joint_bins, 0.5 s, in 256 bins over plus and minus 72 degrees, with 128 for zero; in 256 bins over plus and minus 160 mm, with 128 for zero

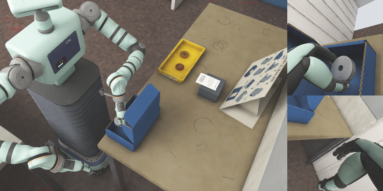R joints 35 101 -47 116 104 -34 7, 430 -373 1042, 7 3 -100, 88 47 7, 62, tips 13 2 105, 18 76 106, 4 77 105. L joints 58 21 -56 105 67 -94 65, 422 -71 993, -2 1 -100, -72 69 2, 43, tips 13 -11 104, 19 -68 105, 3 -65 104. Torso joints 329. Base. Camera 815 -519 2063, -29 48 -83, 85 52 0

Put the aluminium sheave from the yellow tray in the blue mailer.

128 128 128 128 128 128 128 195 128 128 128 128 128 128 128 128 128 119 124 122 114 111 148 115 88 128 130 128 128 127 128 128 128 128 128 128 128 128
